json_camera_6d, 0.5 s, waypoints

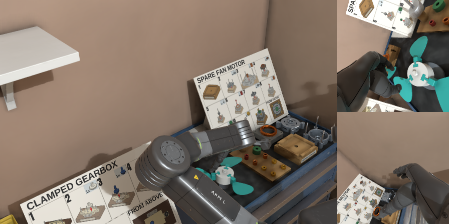R 619 -100 1083, -60 3 80, 73 -37 57, 96, tips 15 -12 123, 21 106 124, 4 106 125, -13 107 122, -28 104 102. L 136 164 1208, -32 80 51, 13 57 -82, 25, tips 15 -19 125, 15 -74 126, 6 -44 72, -10 -40 64, -22 -39 56. Base. Camera 886, -3 -85 -53
{"right": {"position": [0.619, -0.100, 1.083], "rotation": [-0.316, -0.928, -0.199, 0.732, -0.372, 0.571], "gripper": 0.096, "thumb": [0.015, -0.012, 0.123], "index": [0.021, 0.106, 0.124], "middle": [0.004, 0.106, 0.125], "ring": [-0.013, 0.107, 0.122], "little": [-0.028, 0.104, 0.102]}, "left": {"position": [0.136, 0.164, 1.208], "rotation": [0.940, 0.195, 0.281, 0.126, 0.565, -0.815], "gripper": 0.025, "thumb": [0.015, -0.019, 0.125], "index": [0.015, -0.074, 0.126], "middle": [0.006, -0.044, 0.072], "ring": [-0.010, -0.040, 0.064], "little": [-0.022, -0.039, 0.056]}, "base": [0.000, 0.000, 0.000]}

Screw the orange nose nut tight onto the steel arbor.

{"right": {"position": [0.617, -0.100, 1.085], "rotation": [-0.317, -0.927, -0.199, 0.732, -0.373, 0.571], "gripper": 0.096, "thumb": [0.015, -0.012, 0.123], "index": [0.021, 0.106, 0.124], "middle": [0.004, 0.106, 0.125], "ring": [-0.013, 0.107, 0.122], "little": [-0.028, 0.104, 0.102]}, "left": {"position": [0.041, 0.087, 1.336], "rotation": [0.995, -0.081, 0.066, 0.099, 0.528, -0.843], "gripper": 0.026, "thumb": [0.015, -0.018, 0.125], "index": [0.015, -0.075, 0.126], "middle": [0.006, -0.044, 0.073], "ring": [-0.010, -0.040, 0.065], "little": [-0.021, -0.039, 0.060]}, "base": [0.000, 0.000, -0.001]}
